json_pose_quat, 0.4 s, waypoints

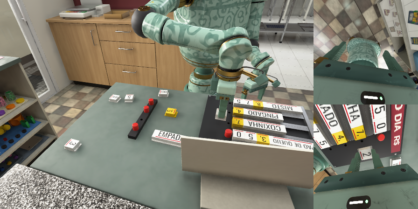R 522 -329 929, 0 0 -100, 70 -71 0, 33. L 345 44 733, 0 0 -100, 0 -100 0, 110. Base. Camera 880 -706 1312, -75 31 -58, 42 91 -6
{"right": {"position": [0.522, -0.329, 0.929], "rotation": [0.001, -0.926, -0.378, -0.003], "gripper": 0.033}, "left": {"position": [0.345, 0.044, 0.733], "rotation": [0.000, -1.000, 0.000, 0.001], "gripper": 0.110}, "base": [0.000, 0.000, 0.000]}

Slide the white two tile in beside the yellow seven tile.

{"right": {"position": [0.529, -0.313, 0.922], "rotation": [0.001, -0.924, -0.381, -0.006], "gripper": 0.000}}
